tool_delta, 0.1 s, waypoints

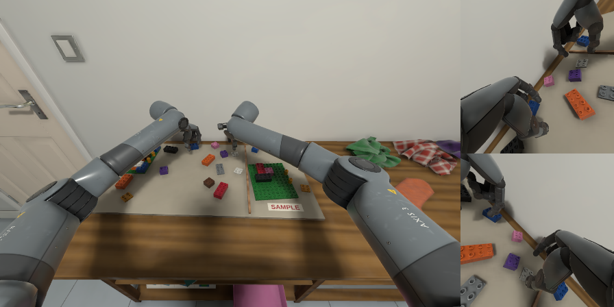R 12 419 623, -2 100 4, -20 -4 98, 27, tips 17 17 124, 26 76 125, 6 43 75, -13 40 66. L -172 424 617, 1 100 0, -40 0 -92, 27, tips 16 -17 124, 26 -76 125, 6 -44 75, -13 -40 66. Base. Head 3 38. Camera 506, 0 61 79, 100 0 0

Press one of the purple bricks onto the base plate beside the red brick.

R531508510504499501501t500500500i500499500m500500499r500500500 L446504499500499483501t500500500i500500501m500500499r500499499 B500500500 E497500
